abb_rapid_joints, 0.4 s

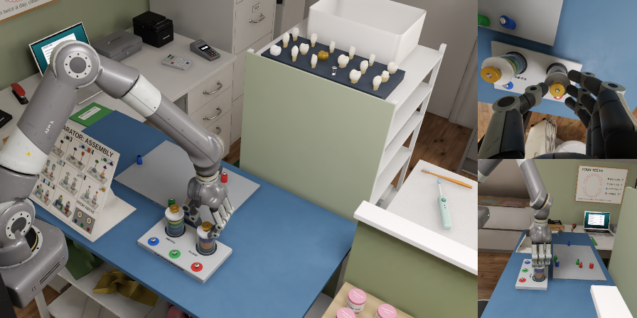R joints 7 38 -39 109 20 52 9, 470 -320 130, 0 0 -100, 5 -100 0, 33, tips 0 -29 176, 30 27 178, 0 27 178, -30 27 178. Torso joints 871. Base. Camera -502 -842 1274, 71 31 -63, 44 -90 4
MoveAbsJ [7.0,38.3,-39.0,108.5,19.9,52.2,8.8], vmax, fine, tool0;
g_MoveTo 33.3;
Set_thumb [0.0,-29.4,176.1];
Set_index [30.3,27.0,177.8];
Set_middle [0.0,27.2,178.0];
Set_ring [-30.3,27.3,178.1];
Set_torso [871.0];
Set_base [0.0,0.0,0.0];

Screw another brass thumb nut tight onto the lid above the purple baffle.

MoveAbsJ [17.2,34.4,-25.6,108.5,8.4,48.6,-30.8], vmax, fine, tool0;
g_MoveTo 33.7;
Set_thumb [0.0,-29.4,176.0];
Set_index [30.3,26.8,177.9];
Set_middle [0.0,27.6,178.0];
Set_ring [-30.3,27.0,178.0];
